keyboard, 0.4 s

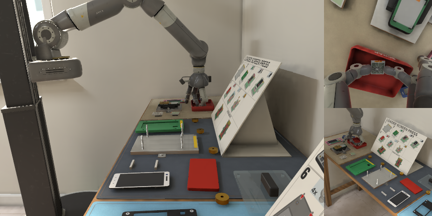R 172 316 1223, -1 100 3, -23 -3 97, 28, tips 0 -27 158, 30 110 168, 0 24 160, -30 110 168. Camera 326, -2 25 97, 100 6 0

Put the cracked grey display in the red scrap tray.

> z5 thumb 0 -6 1 middle 0 6 1
